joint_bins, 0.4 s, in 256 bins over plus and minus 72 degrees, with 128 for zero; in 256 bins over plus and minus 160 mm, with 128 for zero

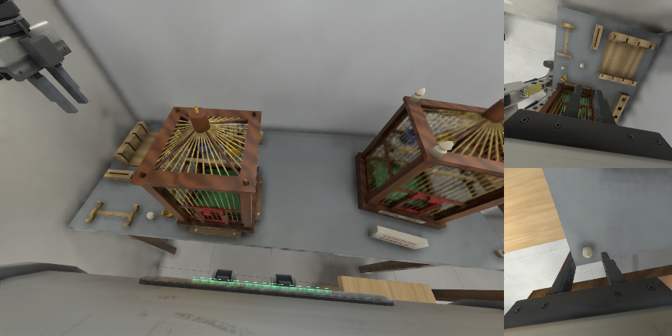R joints 70 85 -116 46 -55 57 -138, 240 -714 61, 0 0 -100, 100 -2 0, 48. L joints 135 72 -124 100 -76 97 -67, 401 400 341, 0 0 -100, 100 -2 0, 24. Torso joints 428. Base. Head 4 55. Camera 112 5 550, 57 4 -82, 7 -100 0

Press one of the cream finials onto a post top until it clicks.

124 125 127 125 133 126 125 112 128 128 128 128 128 128 128 55 128 128 128 128 128 128
